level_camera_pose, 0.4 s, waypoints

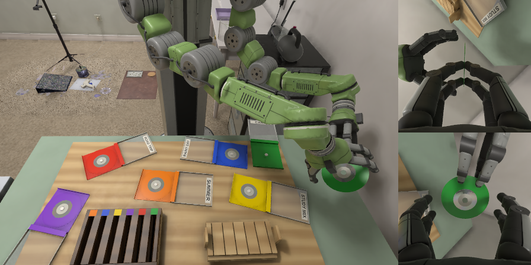R 402 471 301, 71 71 3, 70 -69 -15, 123, tips 18 -69 147, 18 70 147, -18 69 147, -18 -70 147. L 439 478 350, -26 30 -92, 71 71 3, 0, tips 18 5 146, 18 -7 146, -18 -7 146, -18 5 146. Base. Camera 662, 3 75 67, 100 -4 0
R601618325571571503570431485123t500500500i500500500m500500500r500500500 L610619337474530408571571503000t500500500i500500500m500500500r500500500 B500500500

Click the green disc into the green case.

R606622325571570505570430485113t501506500i500496500m500495500r500504500 L610620337474530408571571503001t500488494i500517491m500515493r500487493
